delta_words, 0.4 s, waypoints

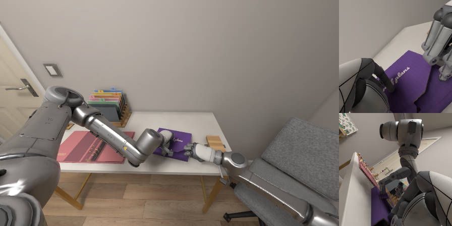R 86 523 365, -54 69 48, -75 -66 10, 0, tips 23 48 87, 19 49 133, 7 47 80, -10 43 71. L -3 518 405, 6 99 13, -41 15 -90, 35, tips 14 -15 125, 16 -85 126, 7 -47 81, -11 -43 71. Base. Camera 557, 0 58 82, 100 0 0

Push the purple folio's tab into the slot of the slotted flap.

R right 1 down 4 away 1 tipaway 0t500500500i503487494m500500500r500500500 L right 1 down 1 away 1 tipaway 0 close 1t500499500i500500500m500500499r500500500 B500500500
